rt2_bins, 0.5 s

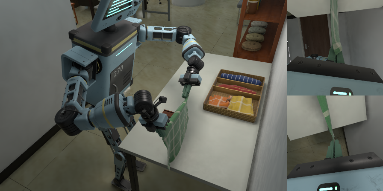R 509 -360 1091, 23 25 -94, 97 -5 23, 2. L 497 -44 1073, 3 -89 -45, 94 -12 30, 2. Base. Camera 811 -992 1825, -41 69 -60, 88 47 -7

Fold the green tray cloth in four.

0 80 132 145 130 123 128 255 80 131 144 126 130 127 255 128 128 128
